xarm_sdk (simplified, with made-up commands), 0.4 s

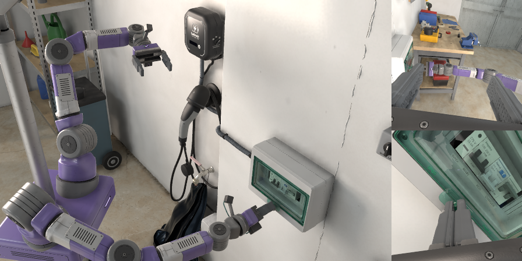R 747 76 919, 70 71 0, 35 -35 87, 5. L 305 315 1288, 55 -81 -22, -83 -56 0, 94. Camera 666 -950 1891, -14 82 -55, 99 17 0
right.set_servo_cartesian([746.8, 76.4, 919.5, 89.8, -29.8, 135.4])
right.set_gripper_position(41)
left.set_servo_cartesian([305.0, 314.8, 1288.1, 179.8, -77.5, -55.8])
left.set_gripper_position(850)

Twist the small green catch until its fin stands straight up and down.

right.set_servo_cartesian([747.7, 76.7, 919.4, 90.2, -79.9, 135.2])
right.set_gripper_position(0)
left.set_servo_cartesian([304.6, 314.9, 1288.3, 179.8, -77.5, -55.8])
